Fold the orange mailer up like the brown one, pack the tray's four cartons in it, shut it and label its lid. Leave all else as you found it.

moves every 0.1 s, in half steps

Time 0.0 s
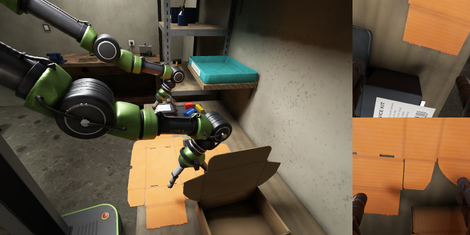C533 R512625345500600500595500532126t500425646i512574647m488574647e452538325 L482621455500600500405500468126t500575645i512426647m488426647e424529434

R496498499t500501500i500499500m500499500 L494496497t500499500i500501500m500501500
R494504503499510496500t500509500i500491500m500491500 L495502489502492500500t500491500i500509500m500509500
R491512509495526489500t500512500i500488500m500488500 L496512473502480498500t500488500i500512500m500512500
R484520514494542483500t500511500i500489500m500489500 L494520459504466499500t500489500i500511500m500511500
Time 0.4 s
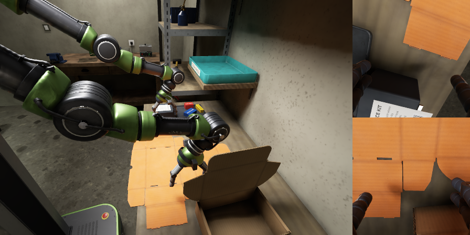C533 R512626346504600498597497523111t500435646i512564647m488564647e450540324 L482623452500600501408500461112t500565646i512436647m488436647e424529433

R478522515493554481500t500510499i500490499m500490499 L491524448504456499500t500489500i500511500m500511500
R468520514493566481500t500511500i500489500m500489500 L487522446504448501500t500489500i500511500m500511500
R462516511494574483500t500511500i500489500m500489500 L481522447502438502500t500489500i500511500m500511500
R453510504496580487500t500512500i500488500m500488500 L472518452501428504500t500489500i500511500m500511500
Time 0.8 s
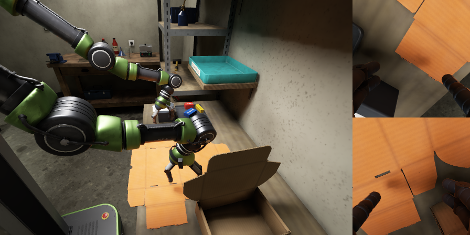C533 R507630348512599490597486483086t500447646i512551647m488551647e440548322 L480627443498600503426501432087t500553646i512449647m488449647e419536429

R446504497499584492500t500511500i500489500m500489500 L464512457499420506500t500489500i500511500m500511500
R439496487501590494500t500511500i500489500m500489500 L451506461497412508500t500489500i500511500m500511500
R432490478505596497500t500511500i500488500m500488500 L438500465495404507500t500489500i500511500m500511500
R428486468508600497500t500512500i500488500m500488500 L427496470495398505500t500489500i500512500m500512500
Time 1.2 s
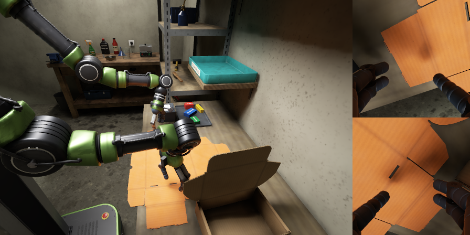C533 R496629346509598484572483433059t500461646i512538647m488538647e425557316 L472628436493600500473498404061t500540646i512461647m488461647e404549426

R425484459510604499500t500504499i500497499m500497499 L420490469495394503500t500499500i500501500m500501500
R423482455512606500500t500516497i500488498m500488498 L416486468498392500500t500489498i500508499m500508499
R424480451514606500500t500503500i500498500m500498500 L414482468500392498500t500495500i500505500m500505500
R427482447516602498500t500514497i500488498m500488498 L415482470501394496500t500489498i500509499m500509499
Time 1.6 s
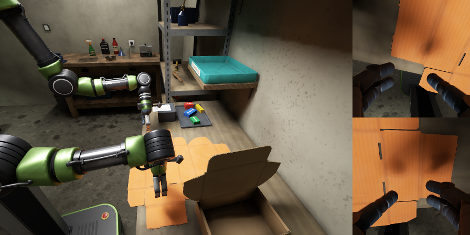C533 R483626338500599490516490402041t500472645i512529646m488529646e404564307 L457626431495600495539497408045t500531645i512469647m488469647e377562418

R431482446516598498500t500497501i500501501m500501501 L417482472503398496500t500478494i500518496m500518496
R434482448514592498500 L421482475502404498500t500501500i500501500m500501500
R440482449512586500500 L424482479502412498500i500496501m500496501
R444484454510576501500 L430484482500422500500
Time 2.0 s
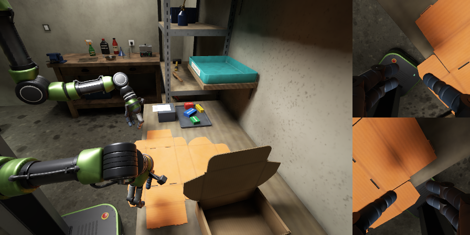C533 R472623329498600500460499408043t500470645i512530647m488530647e382565303 L443623426500600494583497445038t500528645i512473646m488473646e352565407

R450486457510568501500 L435486485500432500500
R455488461508558501500 L441486486498442500500
R460488466508550501500 L449486487498450500500
R471490476504536501500 L463490491498464500500
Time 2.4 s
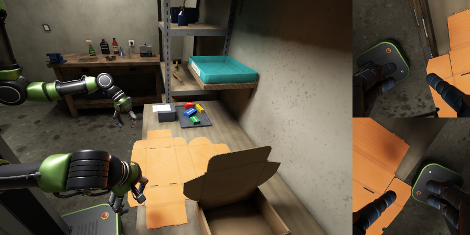C533 R464621322498600506430503428043t500469645i512530647m488530647e368563302 L433621424502600493597496478043t500531645i512470647m488470647e336563401

R484494488 L480494495500480500500
hold
hold
R500500500500500500500
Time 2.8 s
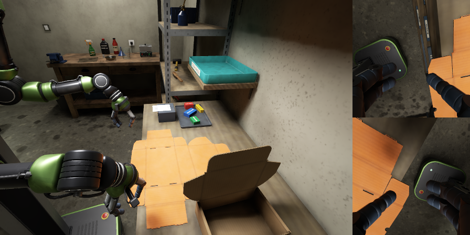C533 R463620321498600507427503432043t500469645i512530647m488530647e365562303 L432620424503600493599496483043t500531645i512470647m488470647e332562400

hold
hold
hold
R496498497 L494500497
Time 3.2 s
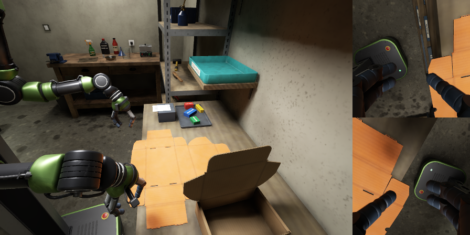C533 R463620321498600507427503432043t500469645i512530647m488530647e365562303 L432620424502600493598497483043t500531645i512470647m488470647e332563400

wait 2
L498498500
R498500500
hold
B501501498
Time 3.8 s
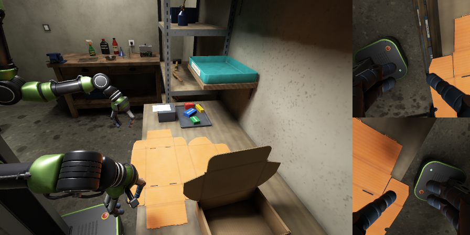C533 R462620321498600507427503432043t500469645i512530647m488530647e364562303 L431620423502600493598497483043t500531645i512470647m488470647e332562400

B506510488
B514523471
B520532458
B521534456
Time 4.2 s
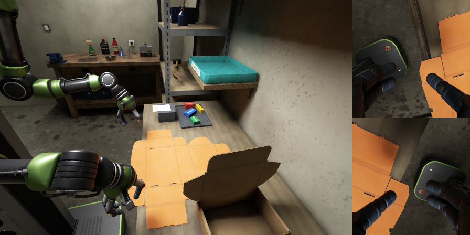C533 R462620322499600507421503439043t500469645i512530647m488530647e363562311 L440620427502600494596496474043t500531645i512470647m488470647e338562411

B516527466
B508513483
hold
hold
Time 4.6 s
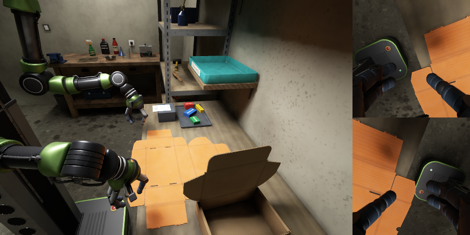C533 R463620325499600506418503443043t500469645i512530647m488530647e363562320 L446621430501600493595497469043t500531645i512470647m488470647e344562420

hold
hold
hold
hold
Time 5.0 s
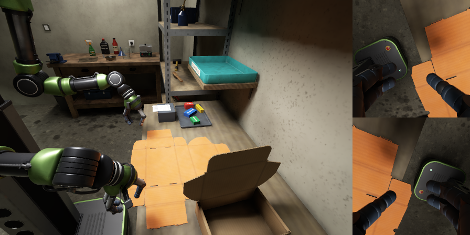C533 R462620323499600507418503443043t500469645i512530647m488530647e362562318 L445620428502600493595497469043t500531645i512470647m488470647e344562419

hold
hold
hold
hold
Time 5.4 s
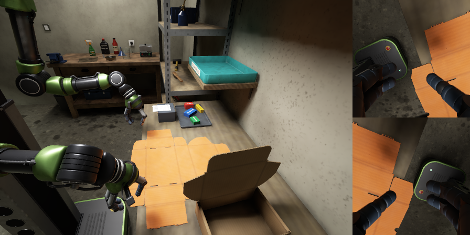C533 R462620324499600507418503443043t500469645i512530647m488530647e363562319 L446620429501600493595497469043t500531645i512470647m488470647e344562420

hold
R494556499494508515500 L500556488502492516500
R490608501488516529500 L501608480504486531500
R492620501488514525500 L501620480504486529500
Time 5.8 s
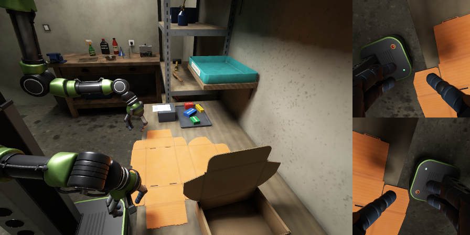C533 R460632323489599503415492448043t500469645i512530647m488530647e366563318 L445632427490599494596508474043t500531645i512470647m488470647e348563421

R496592501 L502592488
R498550500497502504500 L499552494
R496520499
hold
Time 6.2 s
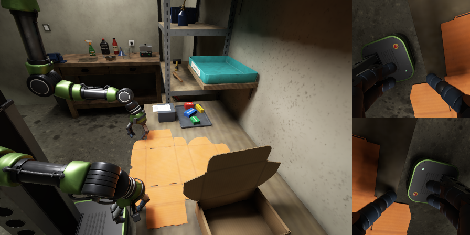C533 R461641323486599502414489449043t500469645i512530647m488530647e370564317 L446641426487599495597511477043t500531645i512470647m488470647e352564423

hold
hold
R495502507 L499502492t500500501
R494502515 L500502486
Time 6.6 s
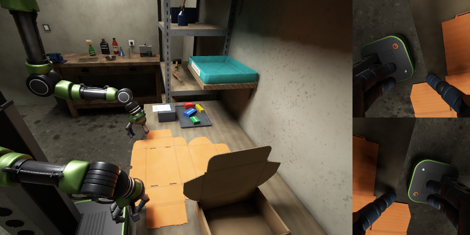C533 R461641324486599501414489450043t500470645i512530647m488530647e369564317 L446641425487599495597511477042t500530645i512470647m488470647e352564423

R497502522500498500500t500499501
R505500525 L500502500500498502500t500502501
R520500531500494500500t500497501 L502502514498494502500t500503501
R535500541502490502500 L504502527498490502500t500504501
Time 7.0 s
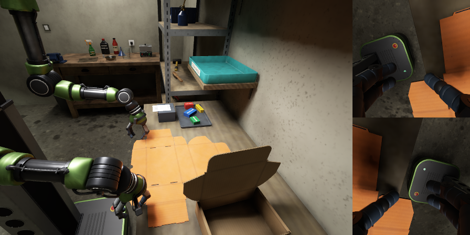C533 R463641328487599501415489448039t500474645i512530647m488530647e370564316 L446641426487599494597511479040t500528645i512470647m488470647e353564423

R547500551502486502500t500493502 L505502535498488502500t500506501
R551500556502486502500t500492502 L507502539500488500500
R545500551502486500500t500491502 L507502535500490500500t500507501
R535500541502490500500t500489502 L504502527500492500500t500507501
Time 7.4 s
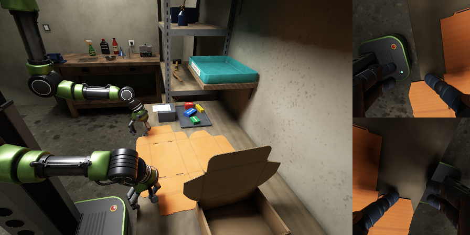C533 R471641336486599500419488442039t500474645i512530647m488530647e380565315 L448641432488599493598511486041t500528645i512470647m488470647e354564422

R518500527t500489501 L502502514t500508501
R506500515502496500500t500488501
Rt500488501 Lt500508501
Lt500508501
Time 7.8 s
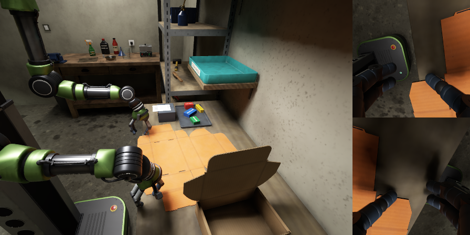C533 R473641337486599499420489441042t500470645i512530647m488530647e383565316 L448641434488599494599511488042t500529645i512470647m488470647e355565422

R497502508t500489501 Lt500508501
Lt500509501
L499502494
R495500509t500489501 L499500492
R495496509 L499496490
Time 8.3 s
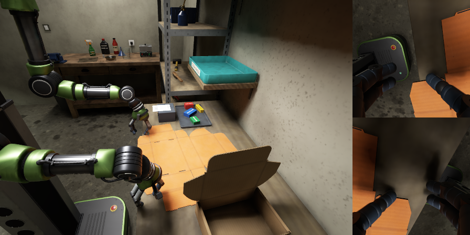C533 R473641337487599499420489441043t500469645i512530647m488530647e383565316 L448641434488599494599511489043t500530645i512470647m488470647e355565422

R495490509 L499490490t500509502
R494482511 L500482488
R492474513504496503500 L502472488496502499500
R492468515506496503500 L502466484494504499500t500509501
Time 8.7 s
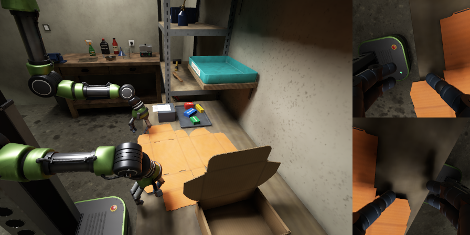C533 R473637338486599499420489441044t500468645i512530647m488530647e383565315 L448637434488599494599512489043t500530646i512470647m488470647e354564422

R489464519 L503464480
R488462525506494503500 L504462474492506499500t500510501
R488462531506492503500t500491501 L504460468492508499500
R487464539508492503500 L507462461492508499500t500511501
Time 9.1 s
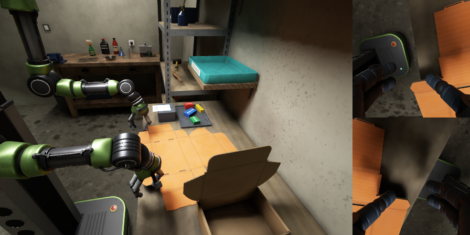C533 R473630341486599501421490440044t500469645i512530647m488530647e382565315 L449630431489599492599510487042t500530646i512470647m488470647e354564422

R484468542508490503500 L508468455494510499500
R483476546506490503500 L509476453494510501500
R483484548505488505500 L509484451494512501500t500512501
R483494548505488505500t500491502 L511492449494512501500
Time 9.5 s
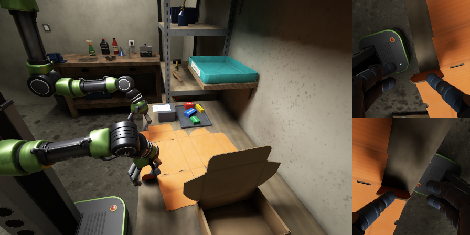C533 R470624349486599504424492435045t500468645i512530647m488530647e381565315 L451624423490599489598508482044t500532645i512470647m488470647e354564423

R485502550505486505500t500492502 L513502447494512501500
R485510550504486503500 L513510449494514501500
R487518549504486503500 L515520452494514501500
R490528545503486505500t500494502 L514528458496516501500t500507502
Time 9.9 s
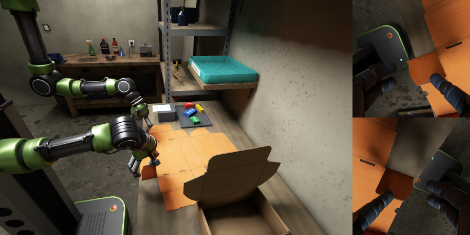C533 R468625357486599507430494429049t500463646i512530647m488530647e382565314 L453625414490599487596506474051t500538646i512470647m488470647e356565424

R493536539503484505500t500496501 L514534460496516499500t500503501
R495534538506484501500t500501500 L513532465494516497500t500498500
R492536531506482499500t500503500 L508536469494518497500t500496500
R490540525506482499500t500504499 L506540475495518495500t500495500
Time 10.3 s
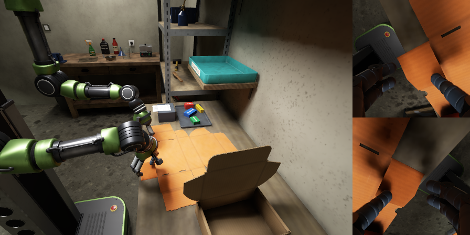C533 R467632364484598508438496422049t500463647i512530647m488530647e385565315 L456632408489598485593504463049t500537646i512470647m488470647e359565425

R491542519506480499500t500504499 L503544480495520495500t500495500
R496542514506482499500t500504499 L504542486495518495500t500496499
R501536510506484499500t500503499 L505534493497516495500t500496499
R501514504t500503499 L502512498498508498500
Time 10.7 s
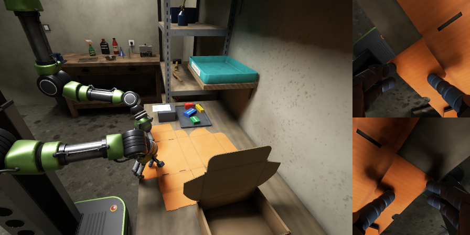C533 R467639367483598510446499416044t500468645i512530647m488530647e388565316 L457639406490598483588501453044t500531645i512470647m488470647e362565425

R498488498500500500500 L497486504500500500500t500498500
R498454486496510499500t500501500 L490452513504488503500
R498428473492518501500 L485426524507480505500t500499500
R502418454488526500500 L480418544511474506500
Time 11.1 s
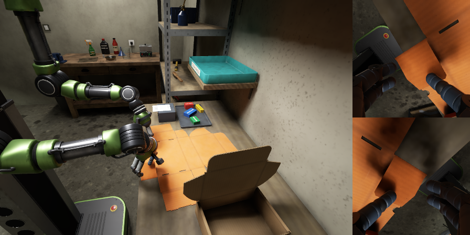C533 R467630364484598508441497419043t500470645i512530647m488530647e385565315 L455630409490598485592503460043t500530646i512470647m488470647e359565425

R516424442486530500500 L486426561513470508500t500501500
R560444446482532498500t500499500 L526446576515468508500t500501500
R606464462480534497500 L575466587515468506500
R639490473478540497500 L610492596513474506500
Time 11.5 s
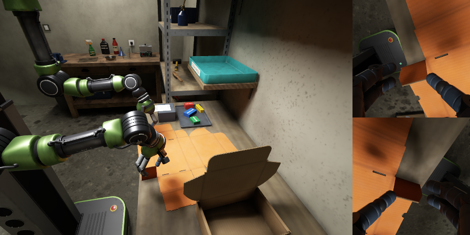C533 R479621355486599501426490434044t500469645i512530647m488530647e389565317 L461621423488599491597510479043t500531645i512470647m488470647e363565424

R648514480480542497500 L618516597508480503500
R646532482482536496500 L614534595504486503500
R637542485487526494500 L607544588
R629556486489514494500 L602556581
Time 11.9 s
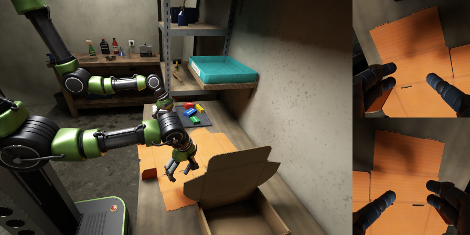C533 R506627351486599494413485452044t500469645i512530647m488530647e412562323 L483628440486599492598512487043t500531645i512470647m488470647e385563428

R617564488 L593564570
R578548491 L564548545
R537526495 L531524521
L505506505
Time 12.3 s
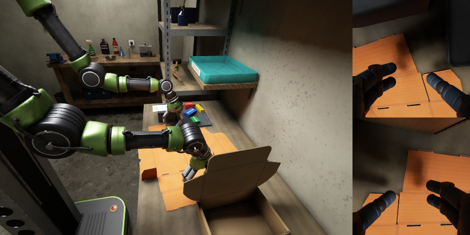C533 R519635350487599492413485454044t500469645i512530647m488530647e429555326 L494635447487599492598512487043t500531645i512470647m488470647e401558433

hold
hold
hold
hold
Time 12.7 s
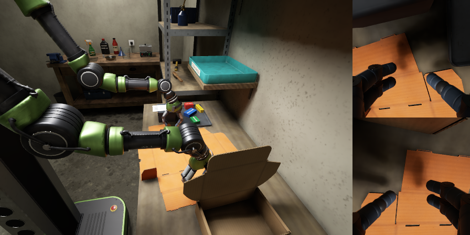C533 R518635350488599492413485453044t500469645i512530647m488530647e428555326 L493635447487599493598512487043t500531645i512470647m488470647e401559433

R502500502 L504500501
R504500503 L504500501
hold
hold
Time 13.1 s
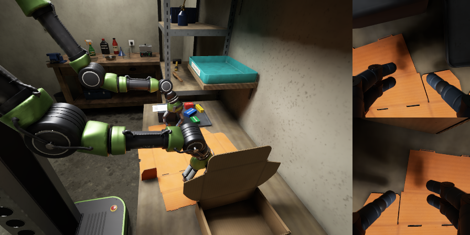C533 R519635350488599492413485453044t500469645i512530647m488530647e429555327 L494635447487599493598512487043t500531645i512470647m488470647e401558433

R496498499
hold
hold
R502512500 L500512500500498500500
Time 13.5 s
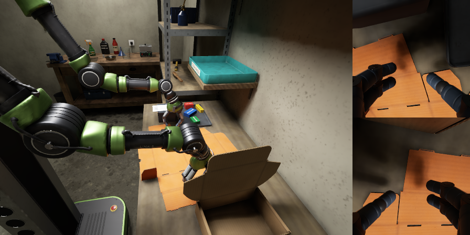C533 R519635350488599492413485453044t500469645i512530647m488530647e429555327 L494635447487599493598512487043t500531645i512470647m488470647e401558433

R504524501500498500500 L500524500
R504532501 L498532500
R502528500 L498528500
R498518500 L498516500
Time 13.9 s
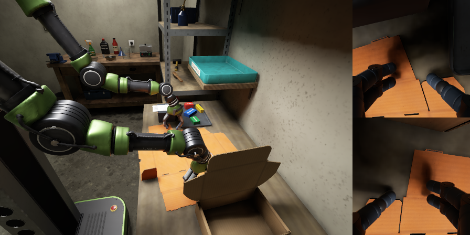C533 R520640351488599492413485453043t500469645i512530647m488530647e432553327 L494641448487599493599512488043t500530645i512470647m488470647e403558434

hold
L496504499
hold
Rt500500501
L496504497t500502501
R495502505 L497504492
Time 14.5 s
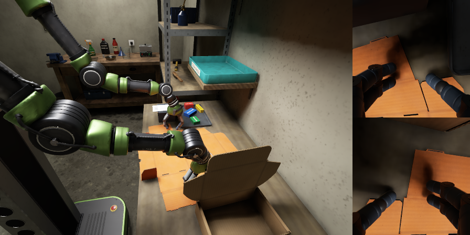C533 R520641351489599492413486453043t500470645i512530647m488530647e432553327 L494641447488599493599511488042t500530645i512470647m488470647e403557434

R492500511t500499501 L500502486
R492496513 L500496486t500503501
R493490509t500498501 L497490490t500504501
R493480509 L498480488498500500500
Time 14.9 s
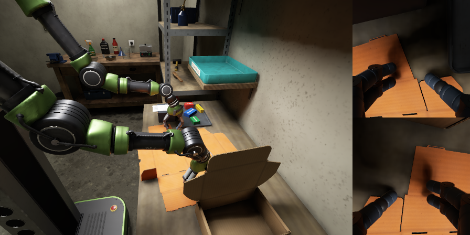C533 R520640352488599491413485453042t500471646i512530647m488530647e432553328 L494640447487599493599512489041t500528645i512470647m488470647e403558433

R493472509t500496500 L500472488t500506501
R492466513504498501500 L500466484496502499500t500507501
R492464517506496501500 L501464480
R491462523510496503500t500496501 L504460474494504499500t500508501
